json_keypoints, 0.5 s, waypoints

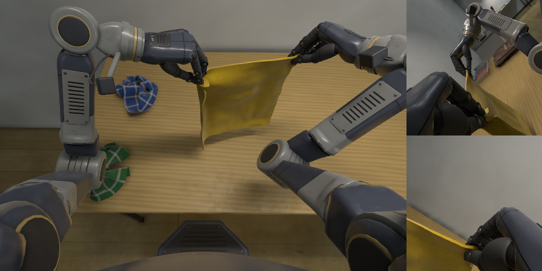R 508 -227 1148, 31 47 -83, 87 22 45, 0, tips 16 43 125, 21 53 126, 3 47 126, -12 47 122, -27 49 110. L 439 12 1149, 18 -44 -88, -5 89 -46, 0, tips 15 -40 125, 22 -50 126, 5 -49 126, -13 -47 122, -28 -49 109. Base. Head 0 60. Camera 100 0 1479, 49 0 -87, 0 -100 0
{"right": {"points": [471.2, -284.1, 1247.0, 499.1, -229.4, 1143.4, 516.5, -225.0, 1152.3], "thumb": [16.2, 42.5, 124.8], "index": [21.4, 53.3, 126.5], "middle": [2.8, 47.3, 125.7], "ring": [-12.3, 47.2, 121.9], "little": [-27.2, 48.9, 109.6]}, "left": {"points": [418.3, 65.4, 1253.9, 438.8, 20.9, 1143.9, 439.8, 3.2, 1153.1], "thumb": [15.4, -39.7, 124.8], "index": [22.4, -50.0, 125.6], "middle": [4.8, -49.5, 126.5], "ring": [-12.7, -47.2, 121.6], "little": [-27.6, -49.2, 109.3]}, "base": [0.0, 0.0, 0.000], "head": [0.000, 1.050]}

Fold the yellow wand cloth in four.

{"right": {"points": [457.0, -292.2, 1232.9, 477.1, -234.6, 1129.1, 493.2, -226.4, 1138.8], "thumb": [20.1, 81.6, 101.8], "index": [18.9, 29.1, 114.8], "middle": [5.4, 36.1, 118.7], "little": [-27.1, 48.9, 109.6]}, "left": {"points": [349.6, 45.3, 1238.7, 371.2, -1.0, 1129.7, 371.3, -18.7, 1139.0], "thumb": [20.7, -79.4, 102.4], "index": [17.7, -26.1, 113.6], "middle": [4.8, -36.6, 119.4], "ring": [-12.7, -47.8, 121.2], "little": [-27.8, -49.4, 109.3]}, "base": [0.2, 0.3, 0.000], "head": [-0.016, 1.049]}
